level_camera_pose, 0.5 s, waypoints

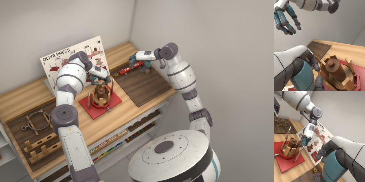R 182 1170 1028, -16 99 5, -94 -17 29, 45, tips 22 25 153, 34 90 155, 9 91 154. L -38 1305 974, 5 100 0, -98 5 -18, 8, tips 24 -36 133, 27 -75 135, 9 -55 79. Base. Camera 1430, 12 80 58, 99 -15 0
R545793507484599505406483529045t500500500i500500500m500500500 L490826493505600500402505482008t500500500i500500500m500500500 B500500500

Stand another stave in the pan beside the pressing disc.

R545792507484598505406483529045 L490827493505600500402505483016t500505500i499492500m500500507
